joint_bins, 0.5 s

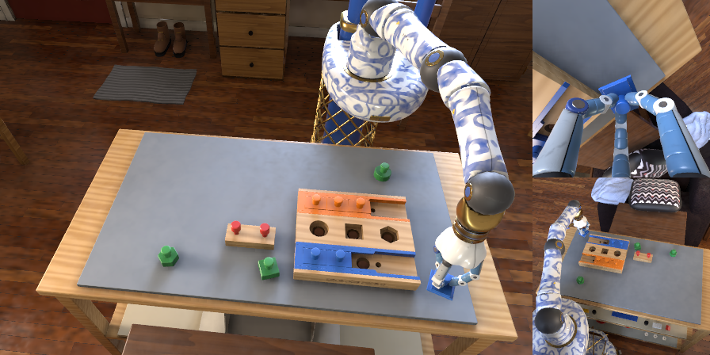R joints -22 79 -46 30 47 72 -15, 740 129 78, 14 2 -99, 96 25 14, 12, tips 0 -13 145, 13 7 145, -12 7 145. Torso joints 537. Base. Camera 1153 -220 843, -65 -6 -76, -10 99 1

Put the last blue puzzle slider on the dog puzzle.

138 119 124 110 127 159 200 0 128 128 128 128 128 128 128 128 128 128 128 128 128
